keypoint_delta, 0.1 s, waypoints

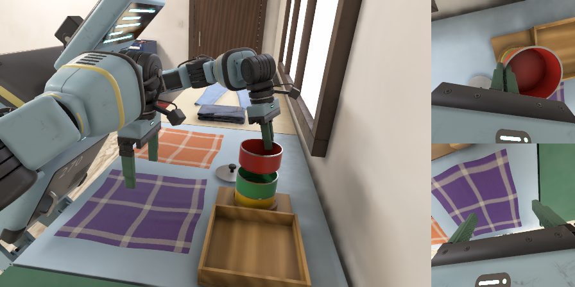R -141 312 547, -1 100 0, -18 0 -98, 110. L 167 324 732, 24 96 -16, -54 -1 -84, 4. Base. Camera 498, 2 41 91, 100 -5 0

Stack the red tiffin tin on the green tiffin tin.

R500500498500499503500503503 L499501496503499501499499493 B500500500
